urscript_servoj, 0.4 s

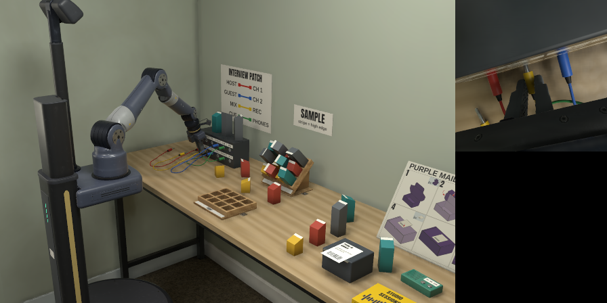R joints -21 64 61 -11 37 29, 668 202 42, 33 0 -95, -1 -100 0, 13. Torso joints 533. Base. Camera -782 -1911 884, 58 75 -31, 79 -61 -1
servoj([-0.3608, 1.1225, 1.0672, -0.1965, 0.6495, 0.5124])
rq_move(226)
set_torso([0.533])
set_base([0.000, 0.000, 0.0000])

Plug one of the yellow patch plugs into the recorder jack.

servoj([-0.3506, 1.1556, 0.9955, -0.1883, 0.6764, 0.4923])
rq_move(255)
set_base([0.000, 0.000, 0.0002])
